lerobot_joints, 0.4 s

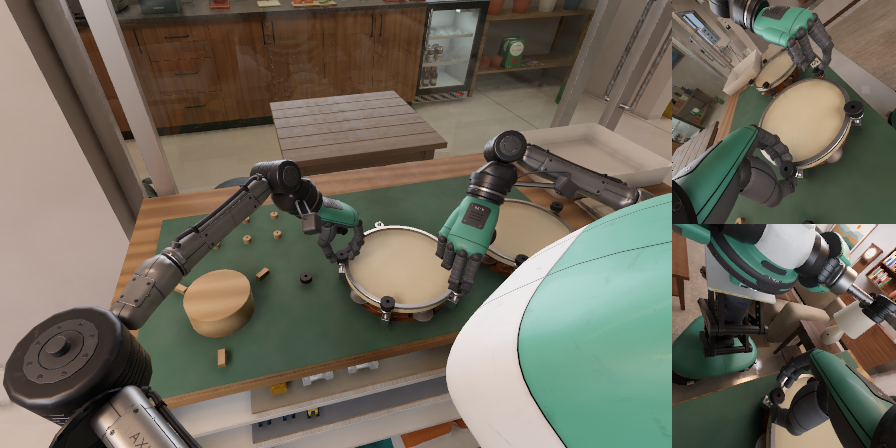R joints 107 43 -73 98 127 -95 -71, 476 -92 99, -1 0 -100, -68 73 1, 32, tips 15 24 124, 24 71 126, 7 70 125, -10 40 66, -22 39 60. L joints 117 47 -90 92 117 -65 -37, 597 103 80, -1 0 -100, -21 98 0, 17, tips 16 -31 123, 23 -64 125, 6 -62 125, -10 -42 56, -22 -41 51. Torso joints 113. Base. Camera 112 214 569, 75 -16 -64, -22 -98 -1
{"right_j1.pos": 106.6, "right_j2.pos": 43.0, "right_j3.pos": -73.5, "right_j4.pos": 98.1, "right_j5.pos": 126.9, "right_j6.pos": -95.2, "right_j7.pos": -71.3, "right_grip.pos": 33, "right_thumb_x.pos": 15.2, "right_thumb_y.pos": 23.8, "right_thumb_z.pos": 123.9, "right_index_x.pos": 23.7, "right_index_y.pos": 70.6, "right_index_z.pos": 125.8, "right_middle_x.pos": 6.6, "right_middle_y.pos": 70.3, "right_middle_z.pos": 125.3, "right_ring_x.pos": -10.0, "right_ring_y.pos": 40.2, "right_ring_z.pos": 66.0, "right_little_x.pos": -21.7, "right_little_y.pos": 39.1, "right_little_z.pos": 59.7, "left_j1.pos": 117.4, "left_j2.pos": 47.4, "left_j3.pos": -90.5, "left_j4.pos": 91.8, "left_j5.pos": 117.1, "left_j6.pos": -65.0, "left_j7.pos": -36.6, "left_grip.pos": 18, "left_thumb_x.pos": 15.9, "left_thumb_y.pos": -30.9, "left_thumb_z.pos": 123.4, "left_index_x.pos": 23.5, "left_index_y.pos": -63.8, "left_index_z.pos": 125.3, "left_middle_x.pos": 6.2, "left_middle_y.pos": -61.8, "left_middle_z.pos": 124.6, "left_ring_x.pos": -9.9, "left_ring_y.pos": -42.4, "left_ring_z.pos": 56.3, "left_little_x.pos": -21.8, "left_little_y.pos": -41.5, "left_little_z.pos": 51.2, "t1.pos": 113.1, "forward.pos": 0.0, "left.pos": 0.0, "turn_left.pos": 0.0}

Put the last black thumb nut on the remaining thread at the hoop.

{"right_j1.pos": 108.1, "right_j2.pos": 42.8, "right_j3.pos": -72.2, "right_j4.pos": 96.9, "right_j5.pos": 128.1, "right_j6.pos": -96.5, "right_j7.pos": -69.2, "right_grip.pos": 38, "right_thumb_x.pos": 15.3, "right_thumb_y.pos": 20.8, "right_thumb_z.pos": 124.9, "right_index_x.pos": 23.7, "right_index_y.pos": 72.6, "right_index_z.pos": 125.8, "right_middle_x.pos": 6.6, "right_middle_y.pos": 72.3, "right_middle_z.pos": 125.3, "right_ring_x.pos": -10.1, "right_ring_y.pos": 40.3, "right_ring_z.pos": 65.3, "right_little_x.pos": -21.5, "right_little_y.pos": 39.2, "right_little_z.pos": 59.8, "left_j1.pos": 117.7, "left_j2.pos": 47.2, "left_j3.pos": -90.3, "left_j4.pos": 91.5, "left_j5.pos": 117.2, "left_j6.pos": -65.5, "left_j7.pos": -36.6, "left_grip.pos": 22, "left_thumb_x.pos": 15.9, "left_thumb_y.pos": -28.1, "left_thumb_z.pos": 123.7, "left_index_x.pos": 23.6, "left_index_y.pos": -66.6, "left_index_z.pos": 125.5, "left_middle_x.pos": 6.2, "left_middle_y.pos": -63.2, "left_middle_z.pos": 124.7, "left_ring_x.pos": -9.9, "left_ring_y.pos": -41.4, "left_ring_z.pos": 56.3, "left_little_x.pos": -21.1, "left_little_y.pos": -40.6, "left_little_z.pos": 51.7, "t1.pos": 113.0, "forward.pos": -0.1, "left.pos": -0.1, "turn_left.pos": 0.0}
